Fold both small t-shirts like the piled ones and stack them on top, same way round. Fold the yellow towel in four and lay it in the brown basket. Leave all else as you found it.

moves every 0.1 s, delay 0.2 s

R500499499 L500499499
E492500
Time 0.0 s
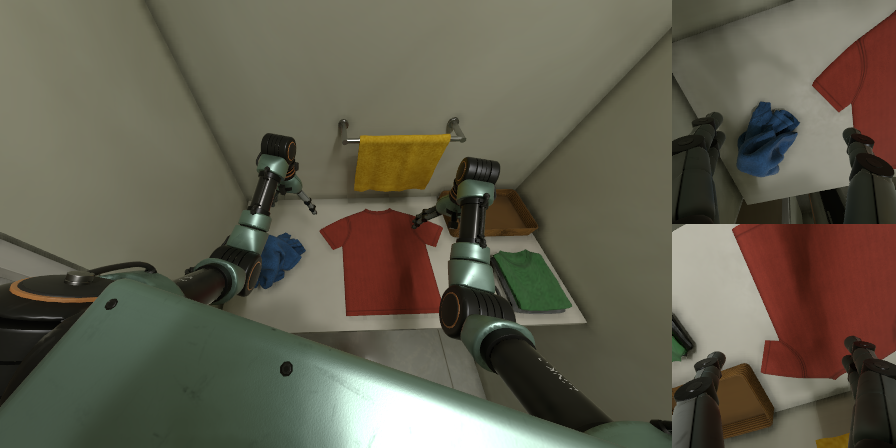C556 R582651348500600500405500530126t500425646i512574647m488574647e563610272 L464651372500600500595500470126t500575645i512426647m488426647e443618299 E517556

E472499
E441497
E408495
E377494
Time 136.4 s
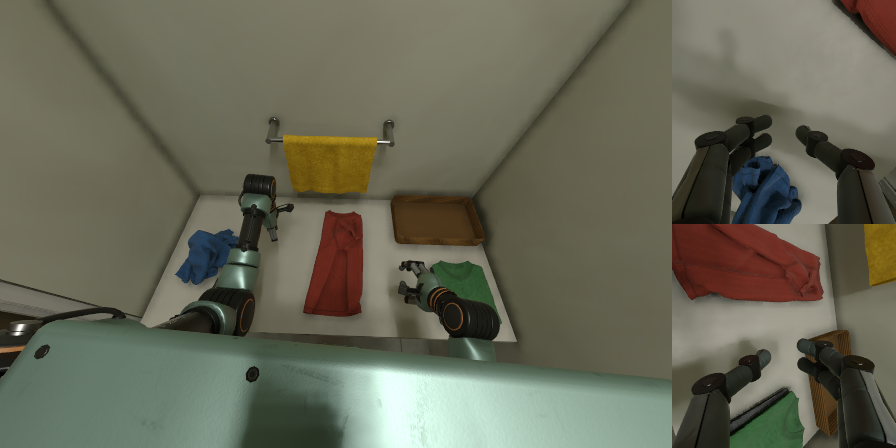C557 R550655305481577562516440579028t500477645i512522646m488522646e550619191 L445673353492600499532502405025t500522646i512479646m488479646e445624276 E505557

hold
hold
hold
hold
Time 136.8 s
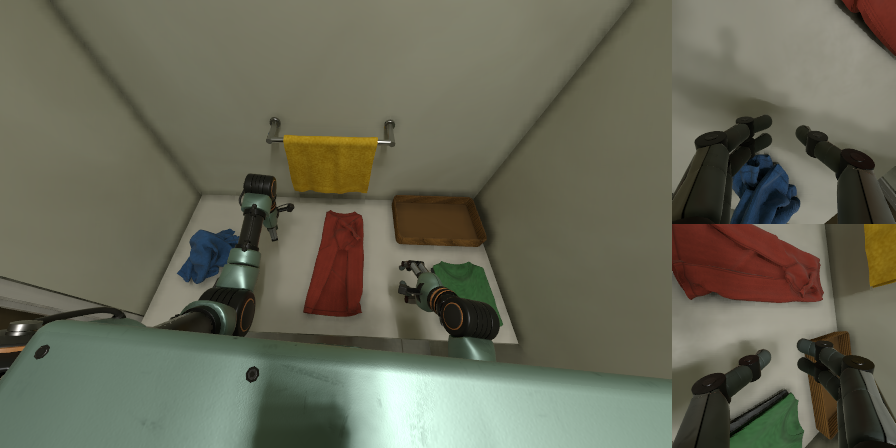C557 R548655305481576562516440579028t500477645i512522646m488522646e547619191 L444672354491600499532502405025t500522646i512479646m488479646e441624276 E505557

hold
hold
L503500494501501498500
L505501488501503496500
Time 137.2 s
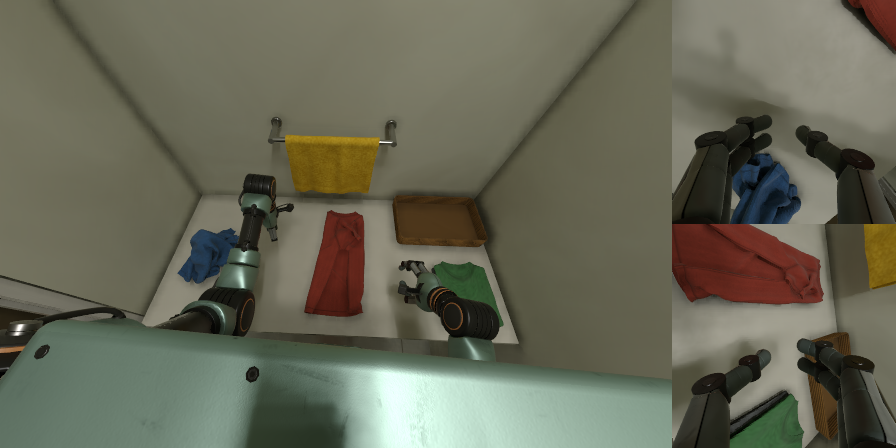C557 R549655305481576562516440579028t500477645i512522646m488522646e548619191 L444673354491600499532502405025t500522646i512479646m488479646e442624276 E505557

L507502481502505494500
L509503477502506492500
L510504475502506491500
L511503476502506491500
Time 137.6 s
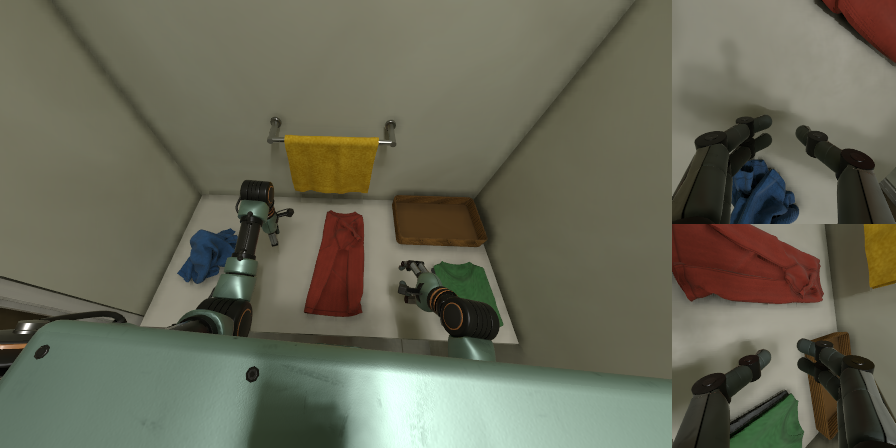C557 R549655305481576562516440579028t500477645i512522646m488522646e548619191 L446673348498600501527502404025t500522646i512479646m488479646e441626271 E505557

L511504476502506491500
L510504476502506491500
L510504476502506491500
L510504476502506491500
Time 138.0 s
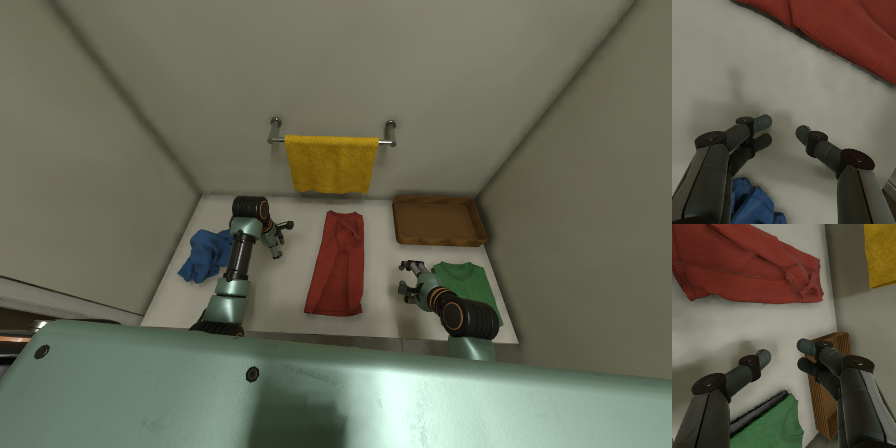C557 R549655306481576562516440579028t500477645i512522646m488522646e548619191 L451675339510599504519502402025t500522646i512479646m488479646e437629260 E505557

L511504475502506491500
L511504475503507491500
L511504475503506492500
L510505476503505492500
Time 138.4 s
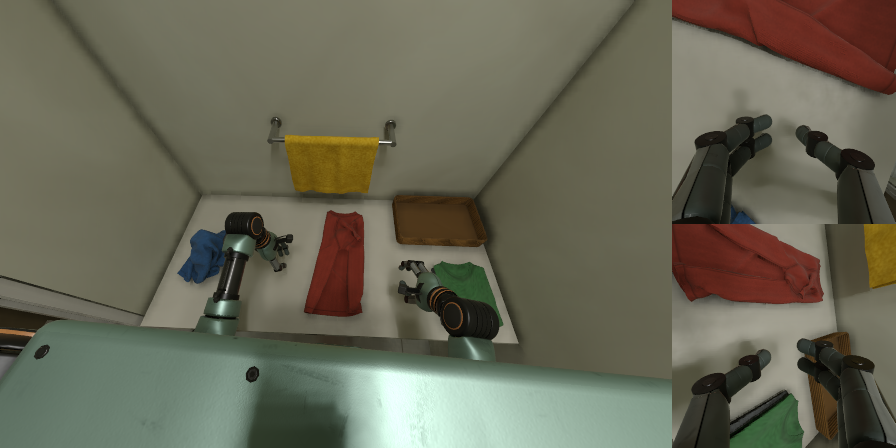C557 R549655306481576562516440579028t500477645i512522646m488522646e548619191 L456677329523597505510503401025t500522646i512479646m488479646e434630249 E505557

L510506476502504492500
L510506476502504492500
L510506476503504493500
L510506477503503493500
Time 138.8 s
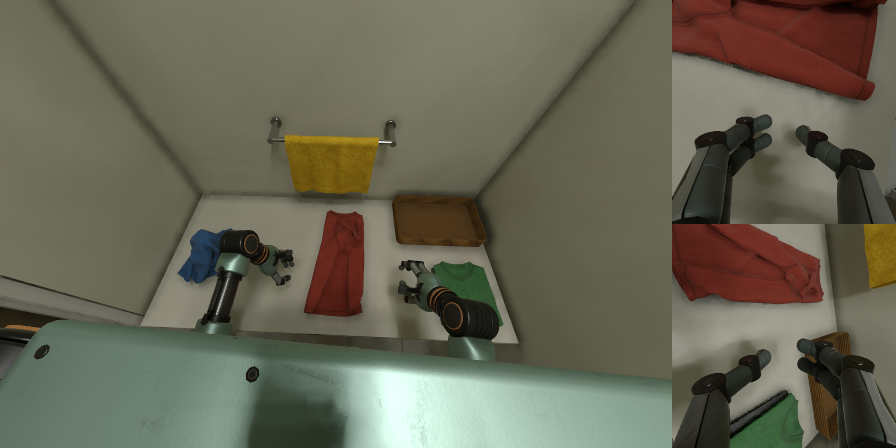C557 R549655306481576562516440579028t500477645i512522646m488522646e548619191 L460680319534594506504506400025t500522646i512479646m488479646e430630238 E505557

L511508477503502494500
L511508477504500494500
L511509477504499495500
L510510477504498496500
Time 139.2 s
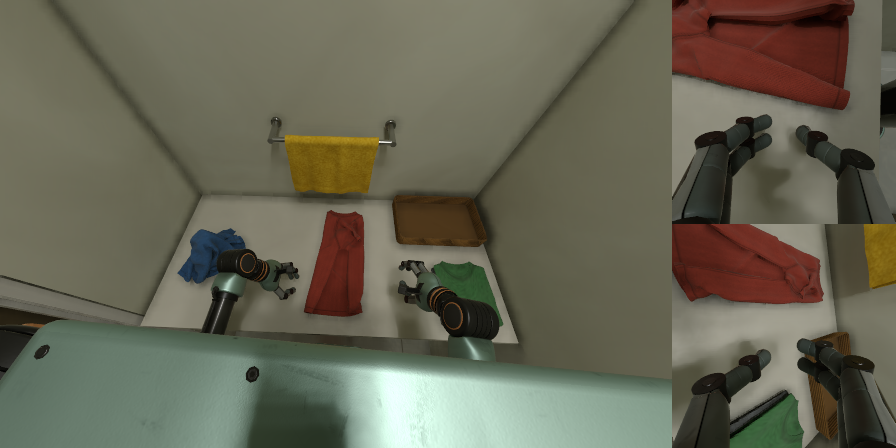C557 R549655306481576562516440579028t500477645i512522646m488522646e548619192 L464683310543590509500510400025t500522646i512479646m488479646e429628227 E505557

L512509479504498496500
L515509481503498495500
L520507487502499495500
L523505493501500496500
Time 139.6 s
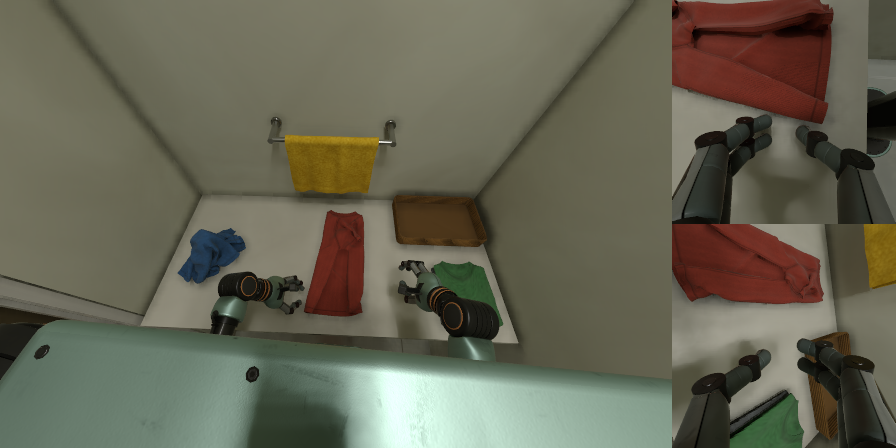C557 R549655306481576562516440579028t500477645i512522646m488522646e548619192 L469687301549586515504515401025t500522646i512479646m488479646e431625215 E505557

L525504497500500495500
L525504499500500494500
L525504500500500492500
L524501501500500491500
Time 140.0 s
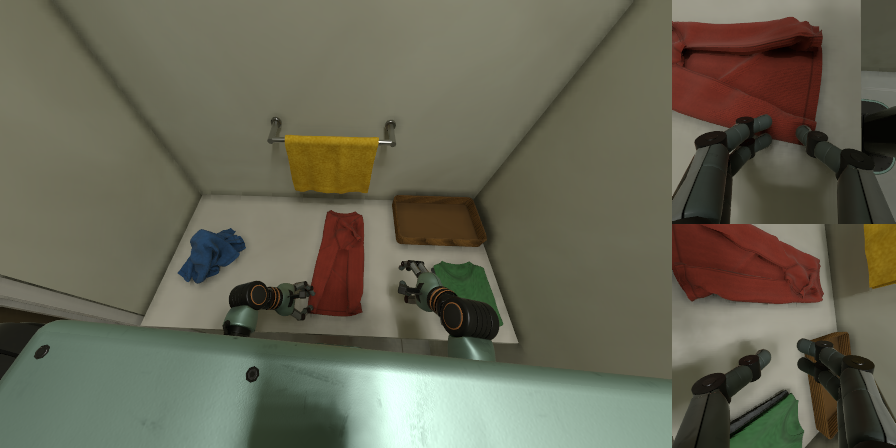C557 R549655306481576562516440579028t500477645i512522646m488522646e548619192 L479689298554582516506516401025t500522646i512479646m488479646e439624211 E505557

L518493503499500491500
L512486506499500493500
L501483512499499497500
L494484518498498500500
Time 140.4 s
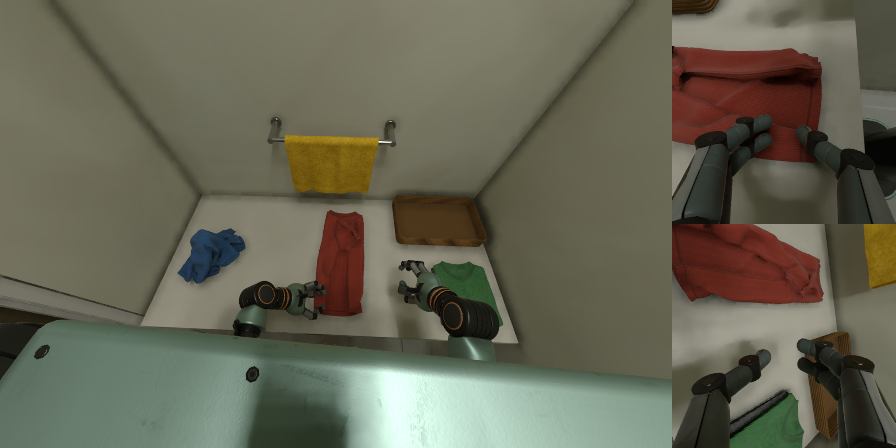C557 R549655306481576562516440579028t500477645i512522646m488522646e548619192 L488688299564575516507514401025t500522646i512479646m488479646e445624213 E505557

L489487521497497503500
L488488522497497504500
L488489521497497504500
L488490521497496504500
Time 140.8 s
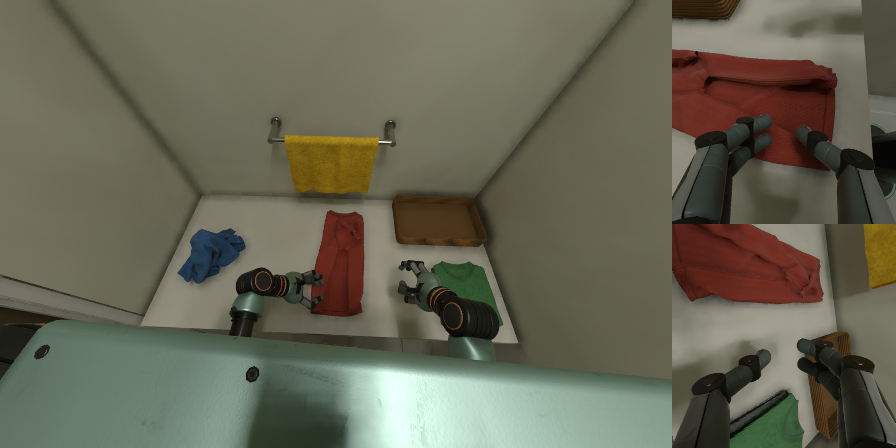C557 R549655306481576562516440579028t500477645i512522646m488522646e548619192 L485682306562577516510512401025t500522646i512479646m488479646e443626218 E505557

L488491521497496505500
L489490521497497504500
L491492516497498503500
L493495511498498503500
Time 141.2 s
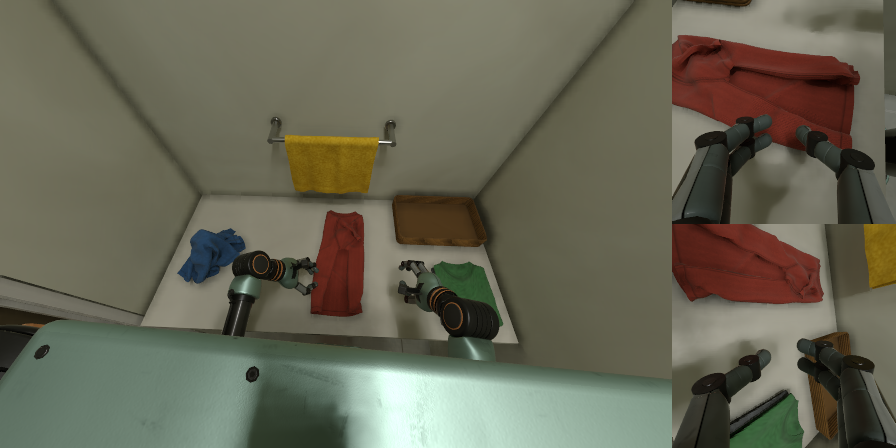C557 R549655306481576562516440579028t500477645i512522646m488522646e548619192 L481678315557581515515508401025t500522646i512479646m488479646e440629226 E505557

L497497505
hold
hold
hold
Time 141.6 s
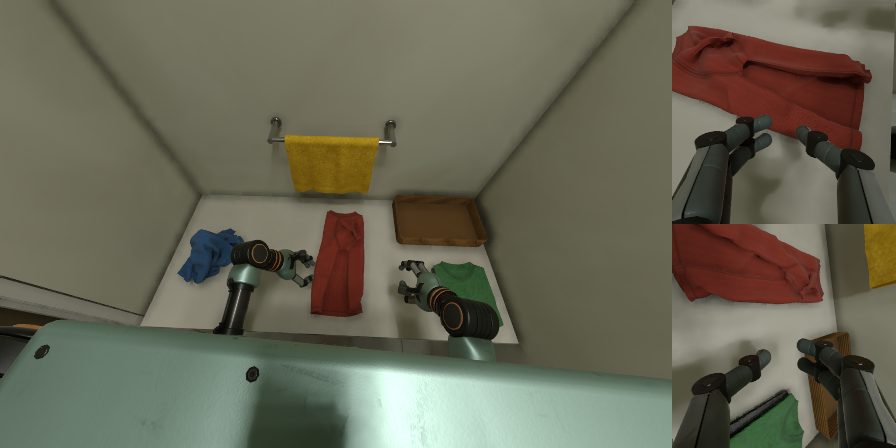C557 R549655305481576562516440579028t500477645i512522646m488522646e548619191 L478676319554583514517506402025t500522646i512479646m488479646e439630232 E505557

R497502507499501502500t500499500i500501500m500501500 L501500506500499499500t500503500i500498500m500498500
R494506516497501505500 L503501514500498498500
R491510525495502507500 L505502522500496498500t500502500
R490512531495502509500 L508502526501495498500
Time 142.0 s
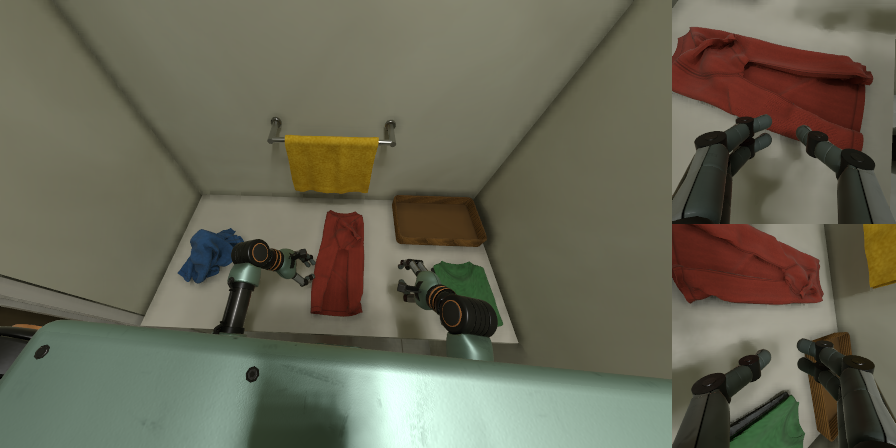C557 R548656308480577561518442579029t500477645i512522646m488523646e547620193 L479676321555583515518506402027t500523646i512478646m488479646e439630233 E505557

R488513534494502510500 L509502529501494497500
R488513534494502510500 L508502528501494497500
R488512533494502510500 L507501528501494498500
R488513532495502510500 L507501527501494498500
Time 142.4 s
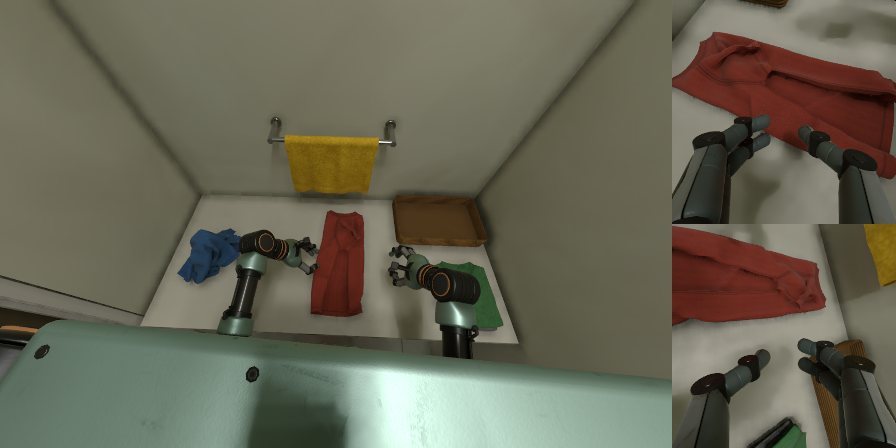C557 R543661320472578556527451583030t500476646i512523646m488523646e548626207 L482678332556580519525506403030t500524646i512477646m488477646e441631240 E505557

R488513532494503510500 L507502528501494497500
R488513533494503510500 L508502527501494497500
R488512534494503510500 L508501528501494497500
R488513534495502510500 L508501528501494497500
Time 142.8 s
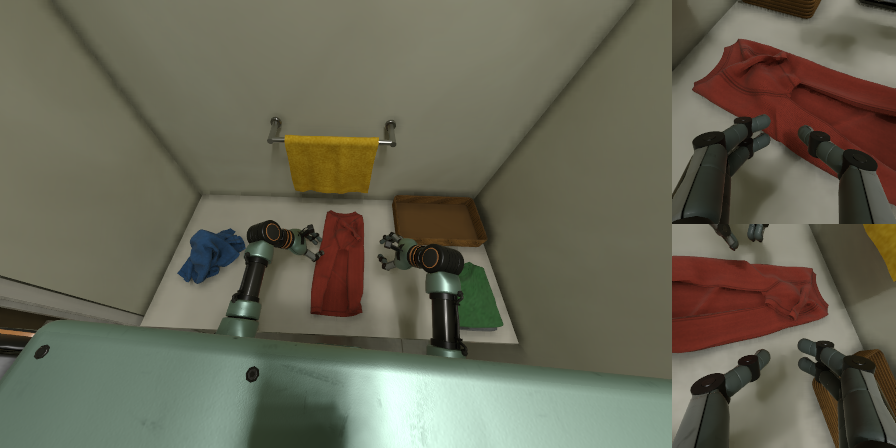C557 R538667334462578550537463585030t500476646i512523646m488523646e550630224 L485679344557578525533505406030t500524646i512477646m488477646e443630249 E505557

R488513533495502510500 L507502529501494497500
R489513532494502510500 L507502528501495498500
R489513533494503510500 L508501527501494498500
R488513533494503509500 L508501527501494497500
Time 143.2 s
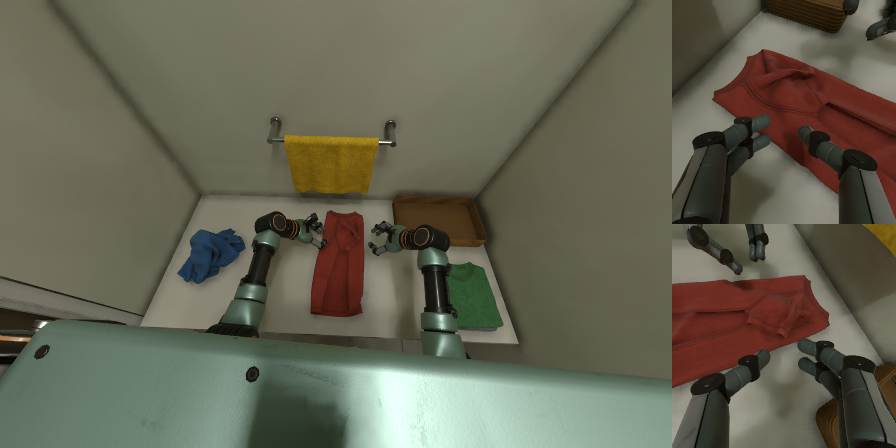C557 R533673348453575545544476587030t500476646i512523646m488523646e553630240 L488680356558575530541505409030t500524646i512477646m488477646e445629258 E505557

R488513533495503509500 L508502527501494497500
R488511531495502509500 L507501526501495498500
R491509524496502508500 L506501521501496498500
R494506517497502506500 L504500515501497499500
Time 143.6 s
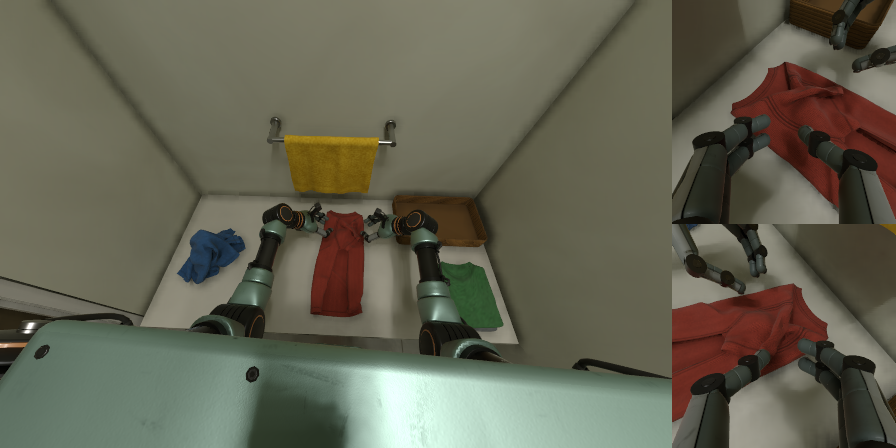C557 R528679362444572541549489586030t500476646i512523646m488523646e555626257 L492681367559573535548504412030t500524646i512477646m488477646e448627267 E505557

R497503507 L502499507
L500498501500499500500
R499499498
hold
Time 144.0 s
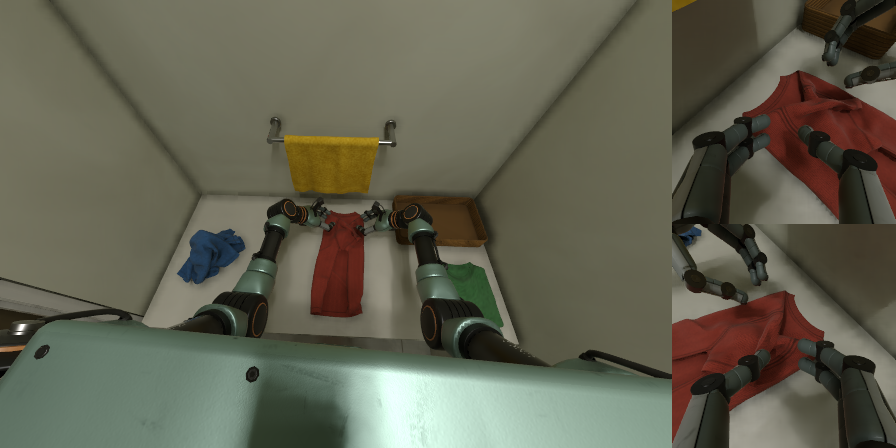C557 R526681368440569539551496586030t500476646i512523646m488523646e557622267 L493681373558572538551503414030t500524646i512477646m488477646e449624273 E505557

L500499499
hold
hold
hold
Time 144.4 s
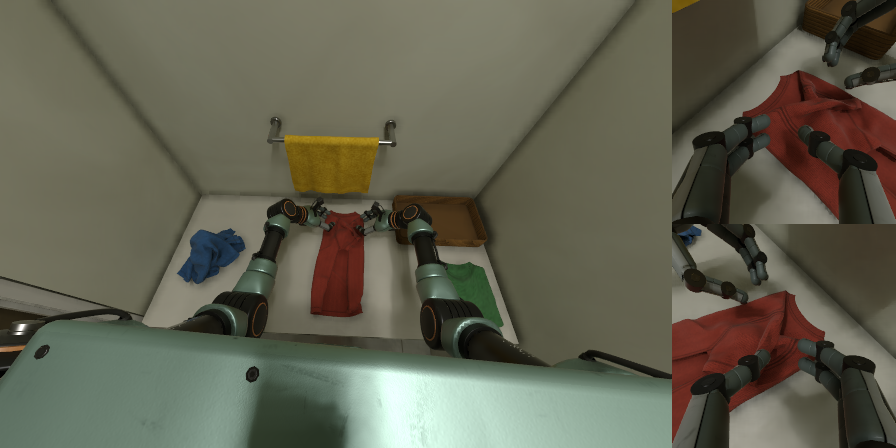C557 R526681369440569539552496586030t500476646i512523646m488523646e556622268 L493681373558572538552503414030t500524646i512477646m488477646e449624273 E505557

hold
hold
R499501502500500498500 L500501502500499501500
R498504506500501497500 L501504506500498503500
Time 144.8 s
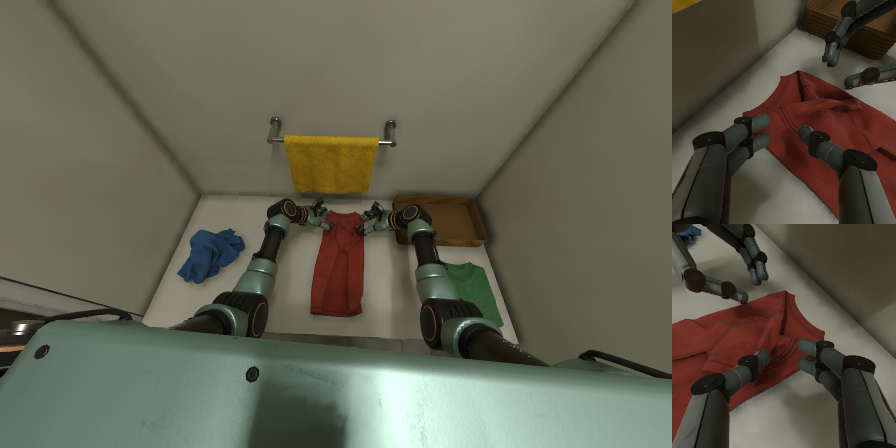C557 R526681368440569539552496586030t500476646i512523646m488523646e556622268 L493681373558572538552503414030t500524646i512477646m488477646e449624273 E505557

R498506511499503495500 L502507511500497505500
R499508513499504493500 L502509513500496506500
R498509514499504492500 L502509514500496506500
R498510514499504492500 L502510513499496507500
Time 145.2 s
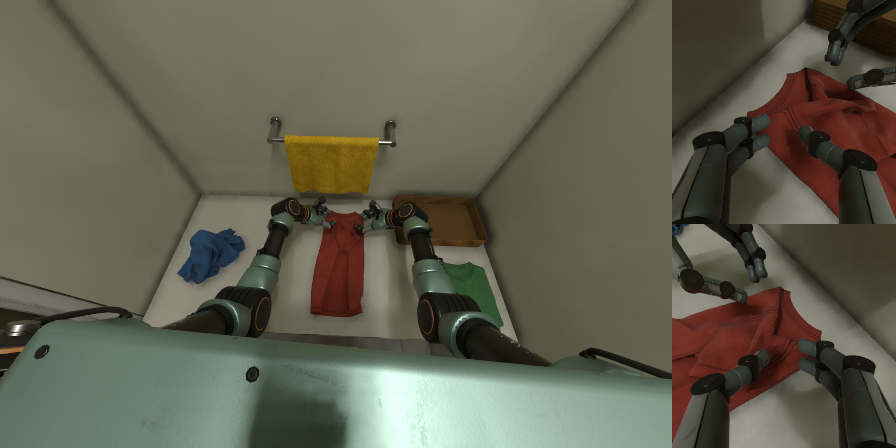C557 R525684372445573540554494584030t500476646i512523646m488523646e555620271 L494684377553575539554506416030t500524646i512477646m488477646e451623276 E505557

R499511513500504494500 L501510513499496506500
R499511512500503495500 L501511512500497505500
R499509508 L501510508
R499506506 L501507505
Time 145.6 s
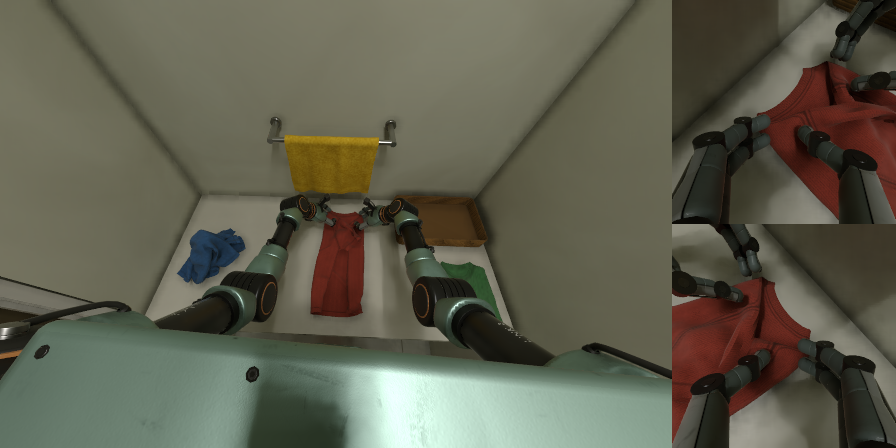C557 R525689378454578542557490581030t500476646i512523646m488523646e553616277 L494689383545579541558510419030t500524646i512477646m488477646e454619282 E505557

hold
hold
hold
L500499498
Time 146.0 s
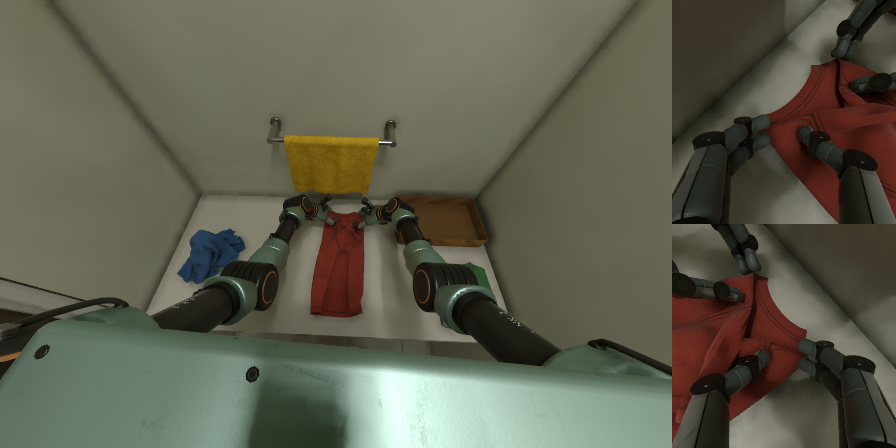C557 R525692380456579542557489581030t500476646i512523646m488523646e553611283 L495692385543580542558511419030t500524646i512477646m488477646e454616287 E505557

hold
hold
R500498498
hold
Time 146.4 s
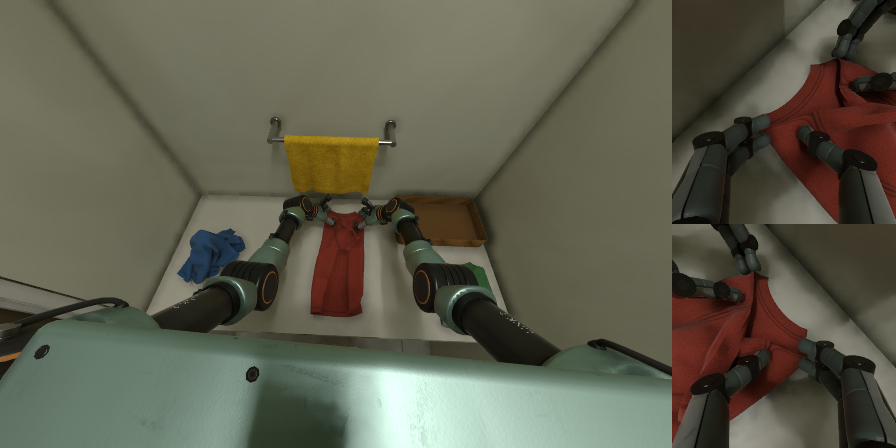C557 R525692380456579542557489581030t500476646i512523646m488523646e553611283 L495692385543580542558511419030t500524646i512477646m488477646e454616287 E505557

hold
hold
hold
R500499499 L500499499
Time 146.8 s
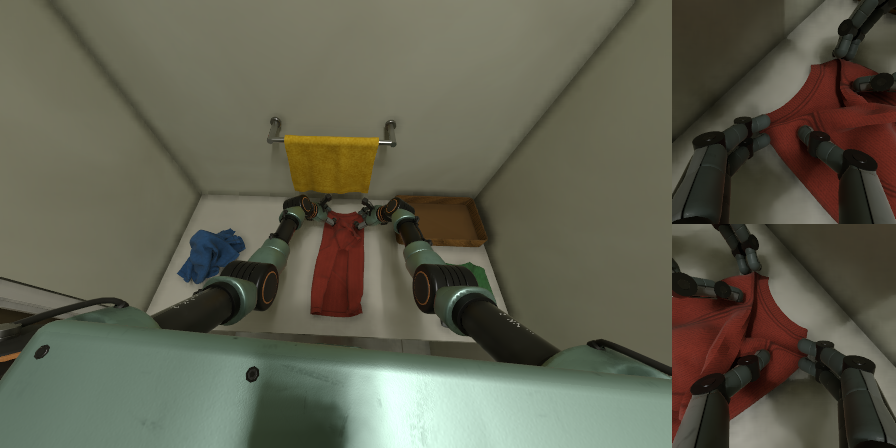C557 R525691380456579542557489581030t500476646i512523646m488523646e553612283 L495692385543580542558511419030t500524646i512477646m488477646e454616287 E505557

R499500499 L500500500
R499500499 L501500500
R499501499 L501500500
R499501500 L501500500
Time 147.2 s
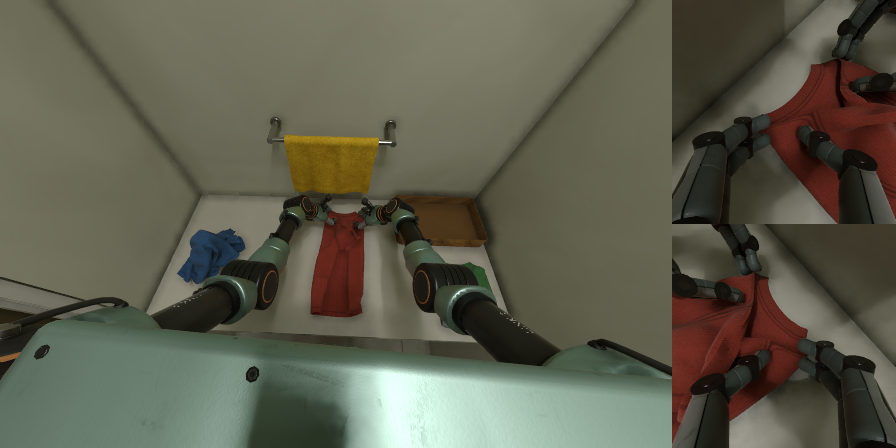C557 R525692380456579542557489581030t500476646i512523646m488523646e553611283 L495692385543580542558511419030t500524646i512477646m488477646e454616287 E505557

R499500500 L501500500
R499500500 L501500500
R498501499 L501501500
R498501499 L501501499
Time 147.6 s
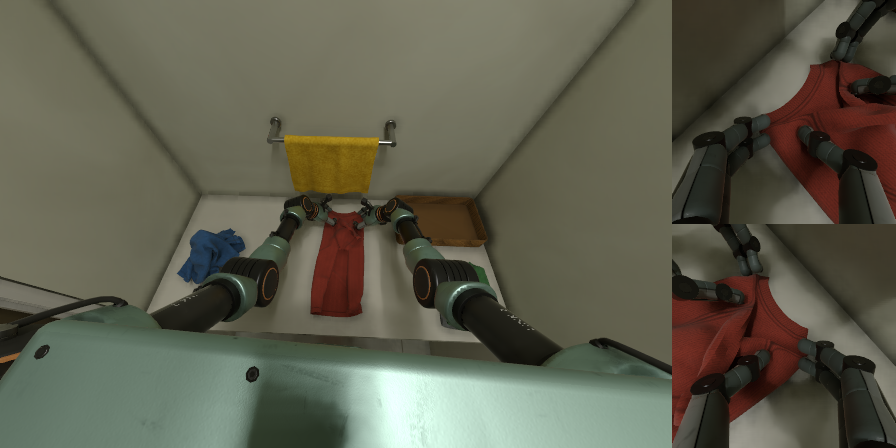C557 R524693381456579542557489581030t500476645i512523646m488523646e553610285 L495693386543580542558511419030t500524646i512477646m488477646e455615289 E505557

R499501499 L501501499
Rt500499500
R500501499m500500501
Lt500501500m500499501
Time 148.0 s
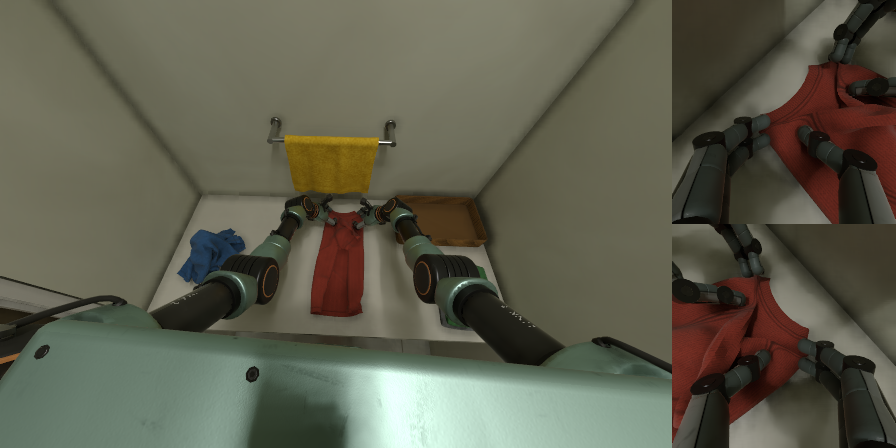C557 R524693382455579542557489581029t500477645i512523646m488523646e553608287 L495693386543580542558511419029t500524645i512477646m488477646e455614290 E505557

Rt500499501
Rt500499501
hold
hold
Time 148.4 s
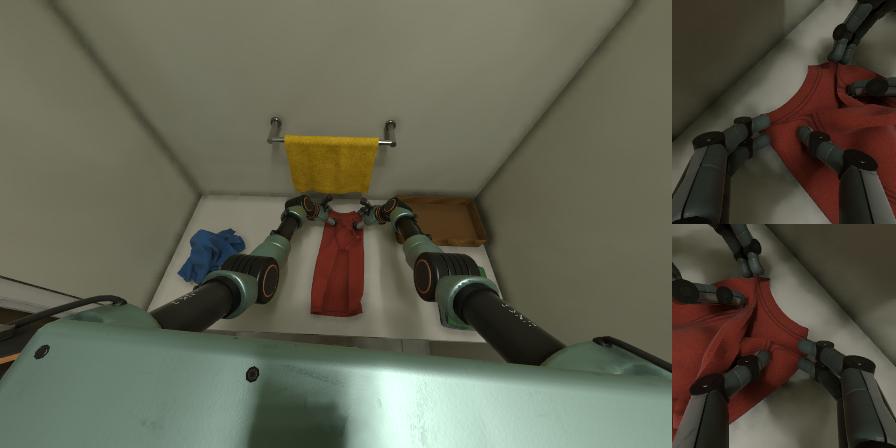C557 R524693382455579542557489581029t500476645i512523646m488523647e553608288 L496693386543580542558511419029t500524645i512477646m488477646e455614290 E505557

hold
Rt500505500i500495500m500495500 Lt500496500i500505500m500505500
L501502499
R499502498500501499500t500505500m500495500 L501502499500499500500t500496500
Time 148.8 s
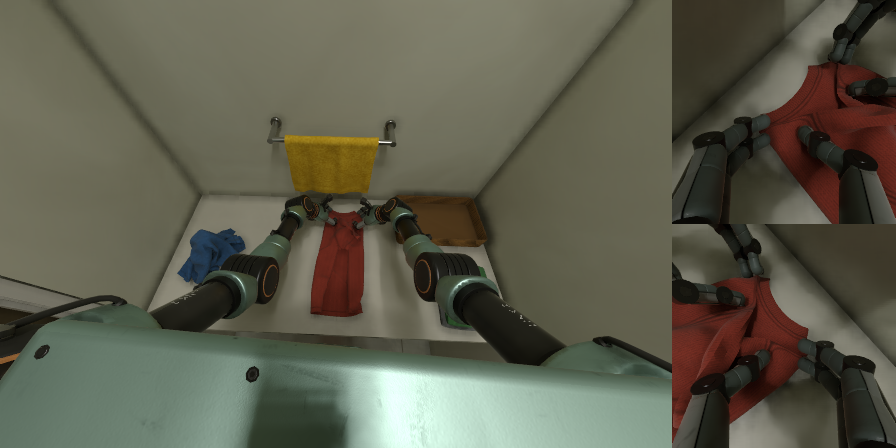C557 R524693382455579542557489581029t500476645i512523646m488523647e553608288 L496693386543580542558511420029t500524645i512477646m488477647e455614290 E505557

R499502498501501499500t500505500i500495500m500494500 Lt500496500i500505500m500505500
Rt500505500i500495500 L500502498500500500500t500496500i500505500m500505500
Rt500505500m500495500 L500502498500500501500t500496500
R500502497500501500500t500505500i500495500m500494500 Lt500496500i500505500m500505500
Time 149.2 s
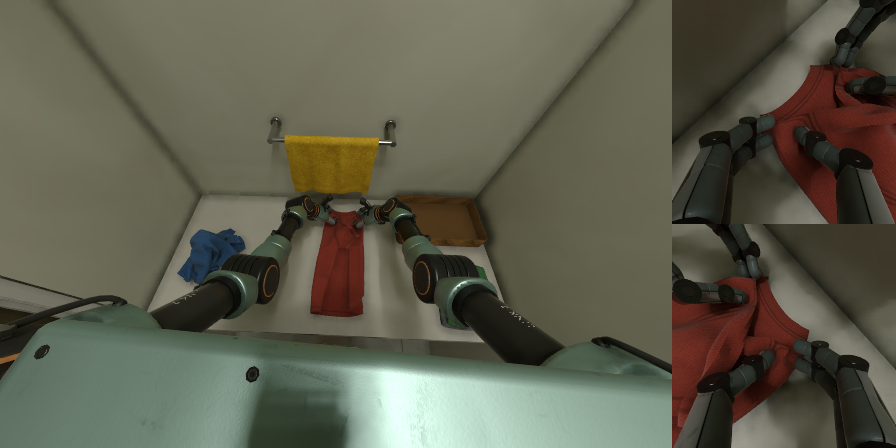C557 R524693382457579544558487580019t500482646i512517646m488518647e553608287 L496693387542580543559512420020t500519645i512483646m488481647e455614290 E505557

R500503497t500505500i500495500m500494500 L501502497500499500500t500496500i500505500m500505500
Rt500505500i500495500m500494499 L501503497t500496500i500505500m500505500
R499503496500500499500t500505500i500495500m500493499 L501503497500500500500t500496500i500505500m500506500
Rt500506500i500495500 L500503497500500500500t500496500i500505500m500506499
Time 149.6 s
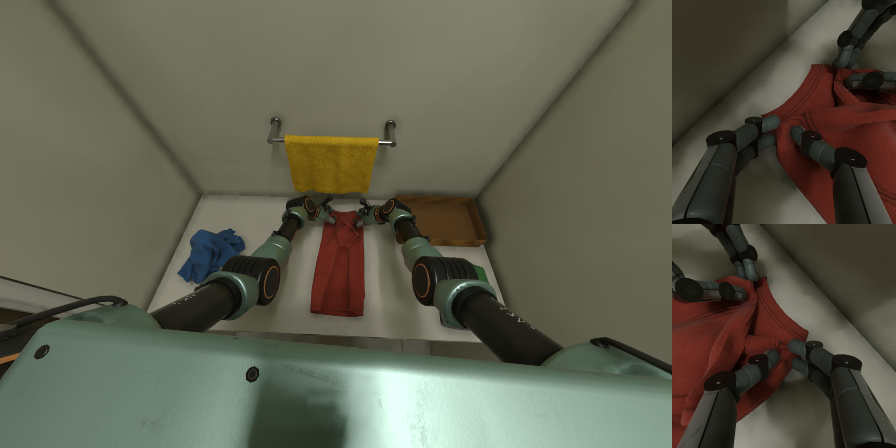C557 R524693383457578545559487580009t500487646i512512647m488515647e552609286 L496693387542579545560513421012t500515645i512488647m488483647e455614290 E505557

Rt500506500i500495500 Lt500495500i500505500m500506499
Rt500506500i500495500m500494500 L501503497t500495500i500505500m500507499
Rt500506500i500495500m500499500 Lt500495500i500505500
R499504496i500495500 L501504497t500495500i500506500
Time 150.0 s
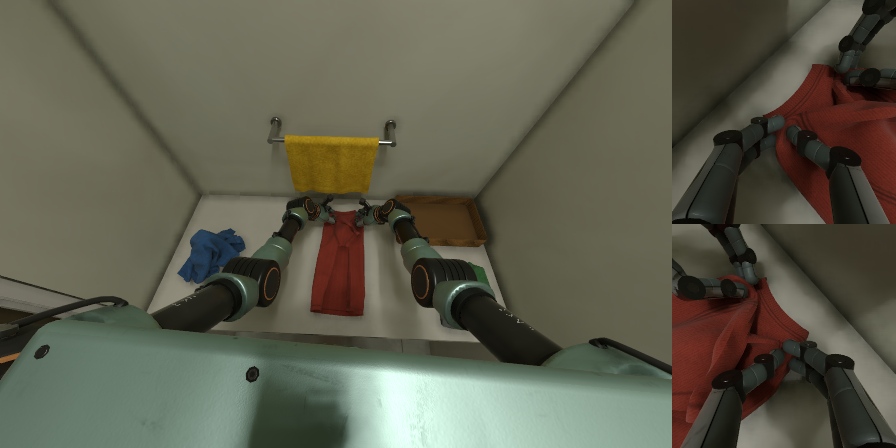C557 R524693383458578546559485580000t500493646i512506647m488513647e552610286 L496693387541579545560514421004t500510645i512493647m488485647e456615289 E505557

Rt500507497i500495498m500493498 L500504497t500494500m500507500
Rt500518490i500486493m500484494 Lt500494499m500507499
Rt500528481i500478487m500475489 Lt500495499
Rt500528480i500476486m500475488 Lm500508499
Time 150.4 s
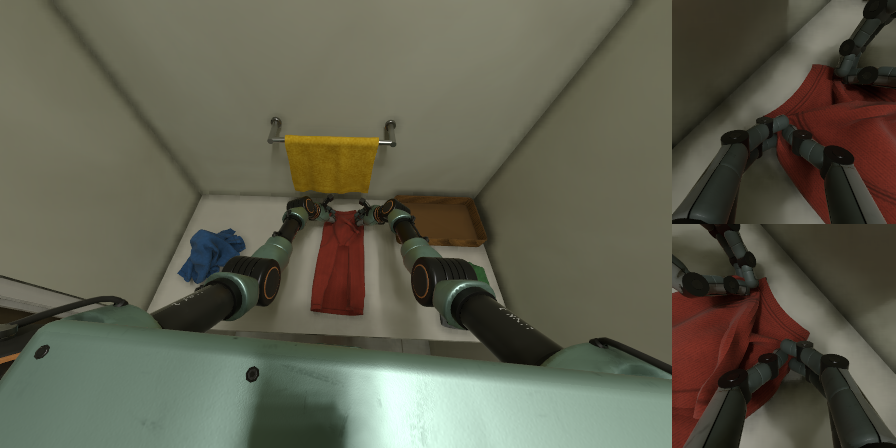C557 R524693383458578546559485580000t500497646i512504647m488512647e552609286 L496693387541579546560515421000t500506646i512497648m488487648e456614290 E505557

L501504496t500496499
Rt500525482i500479487
Lt500493497i500507497m500507497
Ri500480488 Lt500482490i500516492m500516493
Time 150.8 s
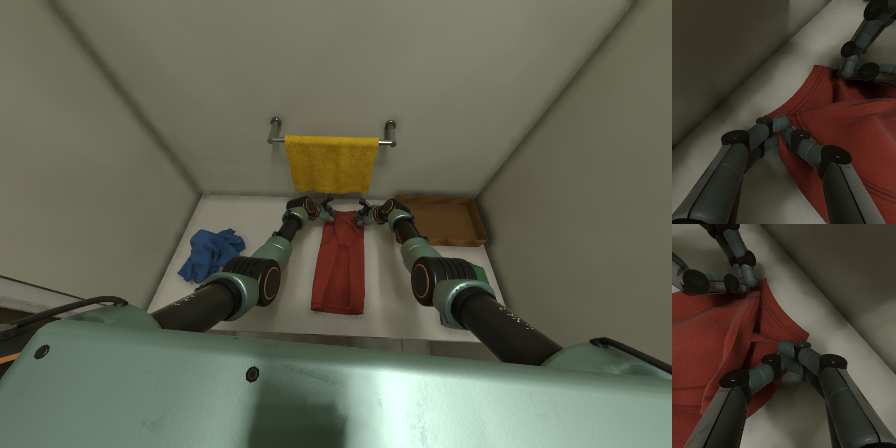C557 R524693383458578546559485580000t500501644i512501646m488509646e552609286 L496692387541579546560515421000t500505647i512497648m488489648e456614290 E505557

Lt500472481i500523486m500524487
R500502494499500501500 L500503494t500470479i500525484m500527486
R500501491498499503500 L500501491498501498500
R500498487498498504500 L499498488498502497500i500522486
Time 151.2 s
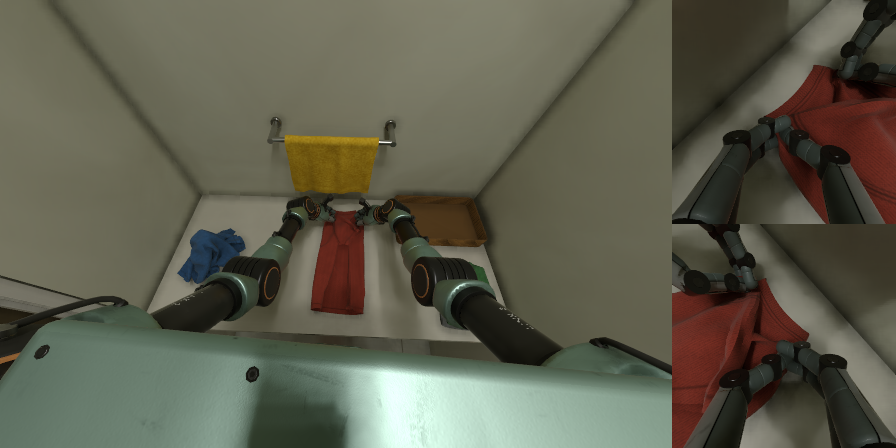C557 R523693383458578546559485580000t500501644i512500645m488509646e552609286 L496693387541579546560514421000t500502645i512500646m488490647e456614289 E505557

R501494484498497505500 L499494485498503495500
R500491483499496506500 L499491484498504495500
R500490484499496507500 L498489485498504494500t500477485i500517490m500522490
R500491486499497506500 L499491487498503495500t500482490i500513493m500517493
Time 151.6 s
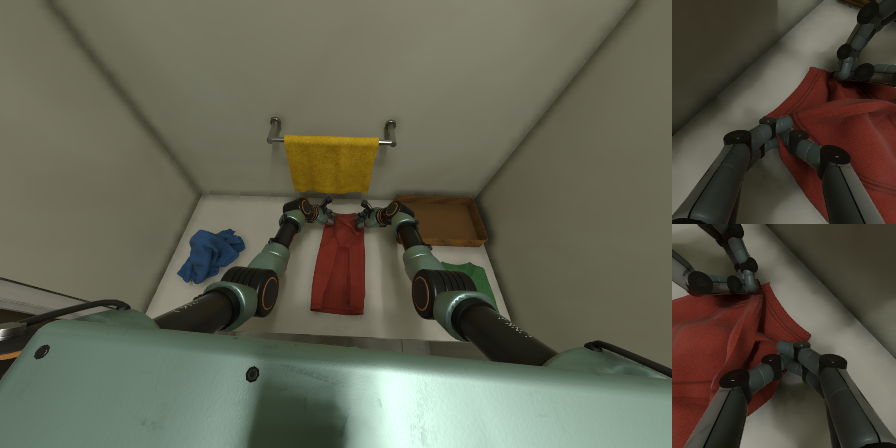C557 R523691377452577542557491582000t500501644i512500645m488508646e552614280 L496691382546578542558510419000t500502645i512501646m488490647e454618284 E505557

R500493490499498505500 L499494490499503497500t500486492i500510495m500514494
R500496494 L500496494499502498500t500486493
R500498497500499501500
hold
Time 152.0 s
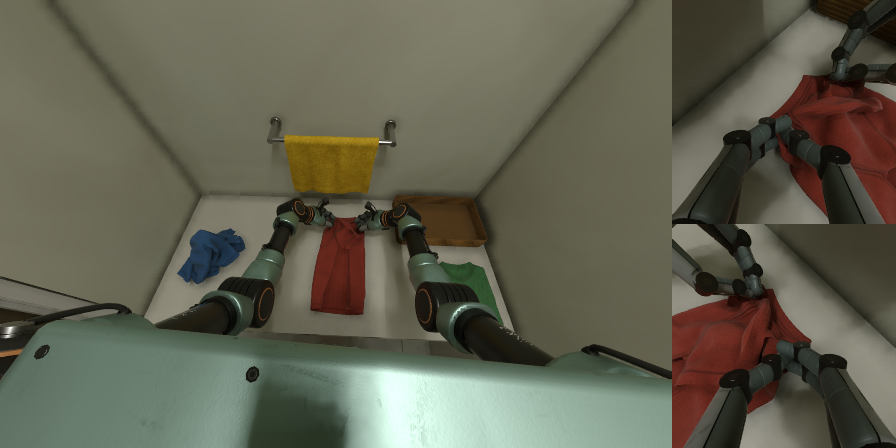C557 R523688373445573539554496584000t500501644i512500645m488508646e554617275 L495688378552576538554505416000t500503645i512500647m488490647e452621280 E505557

L499499499
Lt500485492
hold
hold
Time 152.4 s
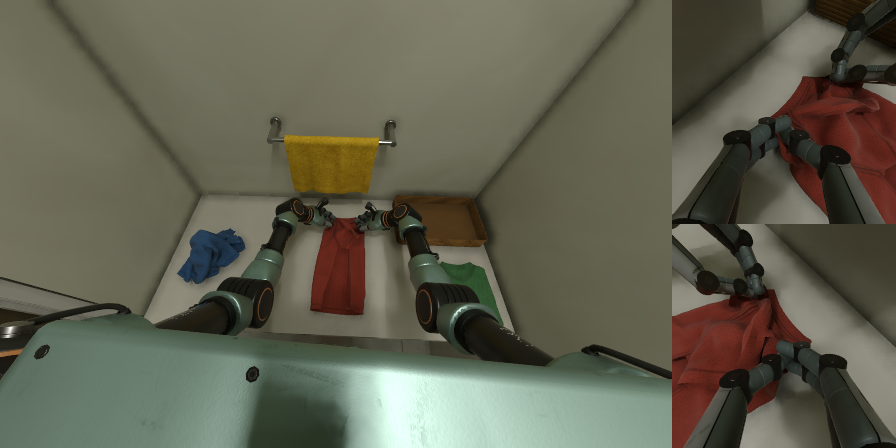C557 R523688373444573539554496584000t500501644i512500645m488508646e554618275 L495688377553576538554504416000t500503646i512500647m488490647e452621280 E505557

R500494495500500501500 L500495494501500499500
R500489490501500502500 L499490489501500498500
R500485484501499502500 L498485483502501497500
R499481480501499503500 L497481480502502496500
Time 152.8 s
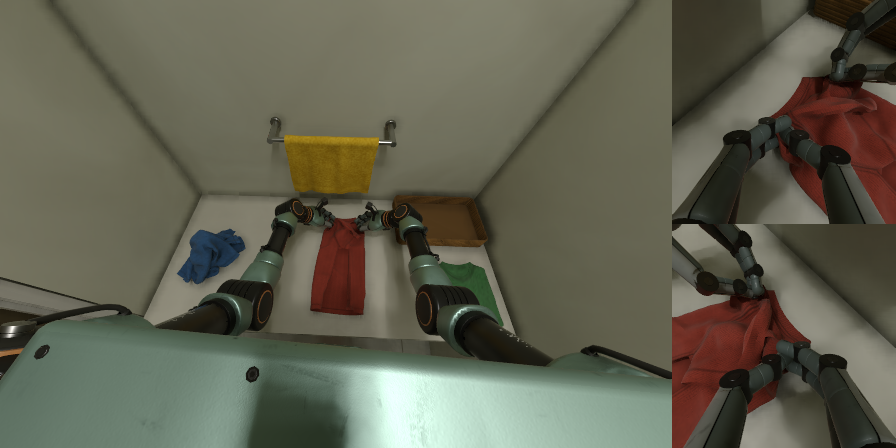C557 R523687372443573539554497584000t500501644i512500645m488508646e554618274 L495687376554575538554504416000t500503646i512500647m488490647e452621278 E505557

R499479479502499504500 L497480478502502496500t500484492i500512494m500515494
R499479479502499504500 L497479479502501496500
R499479480501499504500 L498480479502501496500t500481489i500514492m500517492
R499480480501499504500 L498480478502501496500t500478487i500517491m500520491
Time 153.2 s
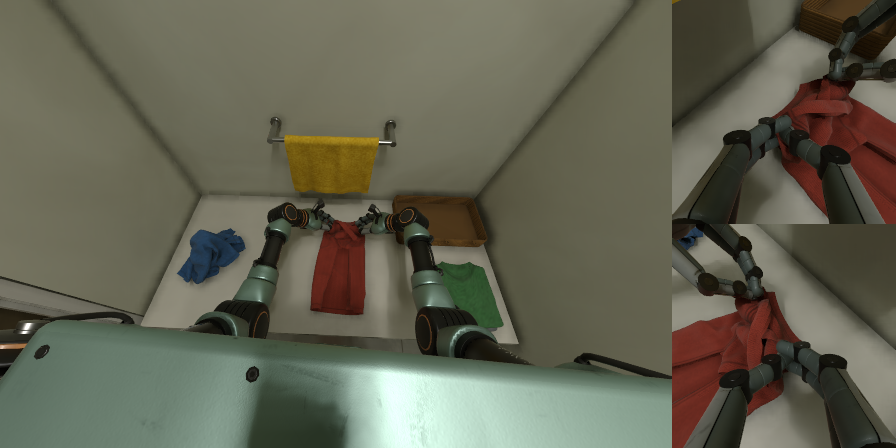C557 R523680365440569540553497585000t500501644i512500645m488508646e554624264 L494680369558572539553504415000t500503646i512500647m488490647e450626269 E505557

R499481479502499504500 L498481478502501496500t500476485i500519489m500522490
R499480479502499504500 L498481478502501496500t500479487i500517491m500520491
R499480479501500504500 L498481479502501495500i500515491m500519491
R499480479501500504500 L497480478502501495500t500485492i500510494m500514494
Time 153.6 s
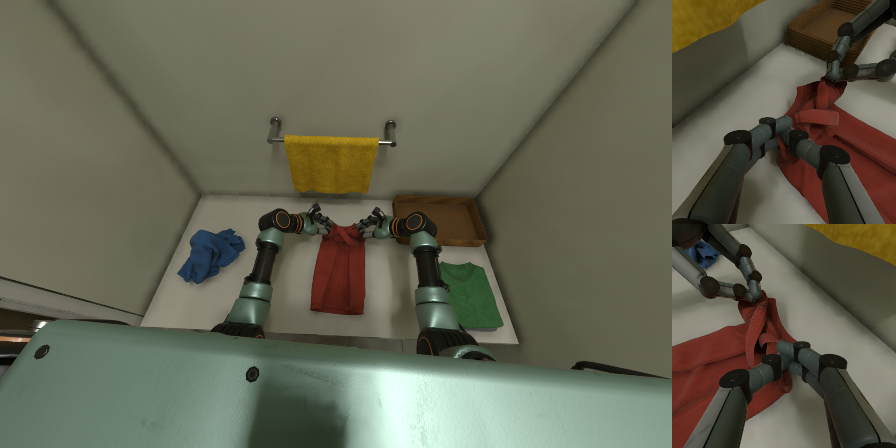C557 R522672356436565541552498585000t500501644i512500645m488508646e553627254 L493672360562567540552503415000t500503645i512501646m488490647e448629258 E505557

R498481479502500504500 L497480478501501496500t500486492
R498481479502500504500 L498481478501501496500
R498481478502500504500 L499482477502501496500
R499482478502500505500 L498483476502500495500
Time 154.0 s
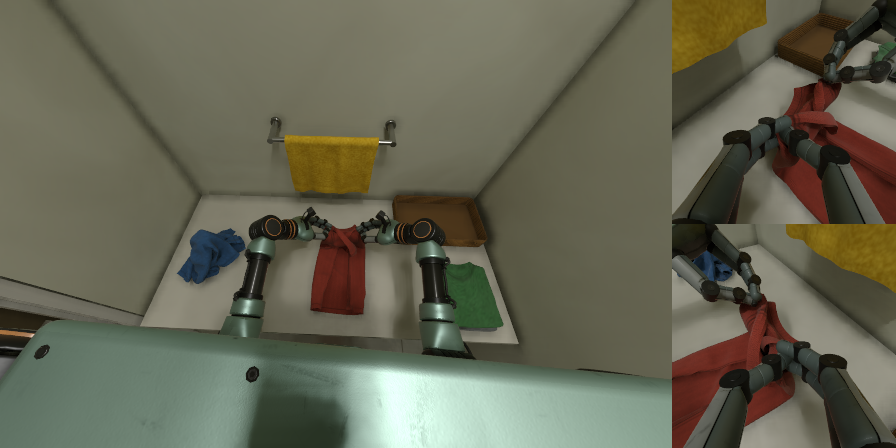C557 R521664348433561543553499585000t500501644i512500645m488508646e553629245 L492664352567562541551502414000t500503646i512500647m488490647e446630249 E505557

R498488475502501505500 L498488474502499495500
R498494473502502505500 L498494472502499495500
R497500473502503505500 L498500472503499495500
R498504474503503504500 L497504473503498495500
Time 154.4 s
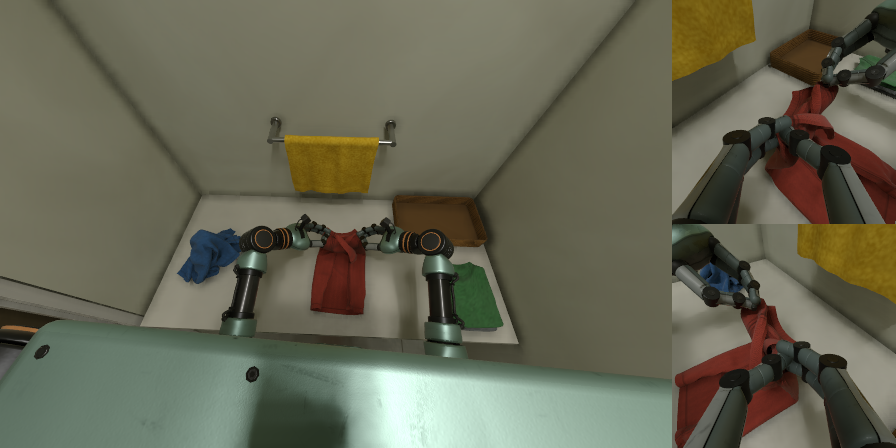C557 R521658339430556545554500584000t500501644i512500645m488508646e553630235 L491658342570557543552501414000t500503645i512500646m488490647e444631239 E505557

R498510475503504504500 L497510474503497495500
R498514476503504503500 L498514476503497496500
R498517477502505503500 L498517476503497496500
R498517478502505504500 L499518477503496496500
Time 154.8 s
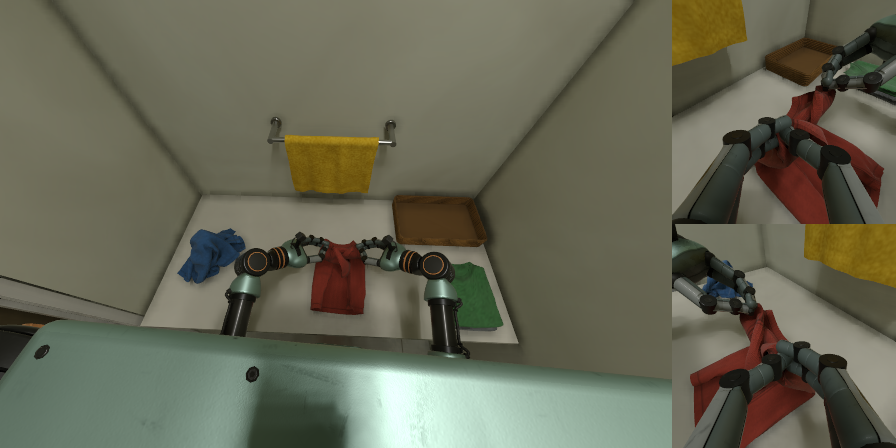C557 R520660329429550551558500581000t500501644i512500645m488508646e552630222 L490661331572550547555501416000t500503645i512500646m488490647e441629226 E505557

R498518478503505504500 L499518477503496496500
R498518478503505504500 L499518477503496496500
R498519478503506504500 L499519477503496496500
R498519479504506504500 L498520478503496496500
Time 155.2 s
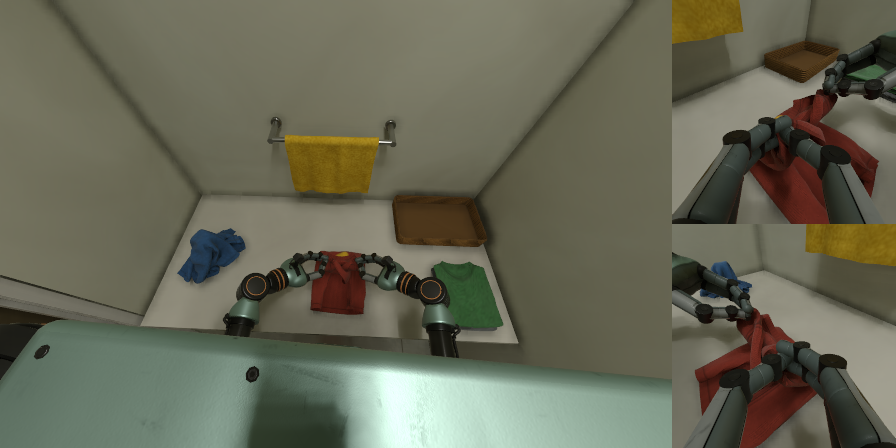C557 R519668320431544557564500577000t500501644i512500645m488508646e551627211 L490668322572544553559501419000t500503645i512500646m488490647e441626215 E505557

R498519480504506504500 L498519479503496496500
R498519481504506503500 L498519479503496496500
R499515485503505503500 L499515483503497497500
R499511489 L500511488502497498500
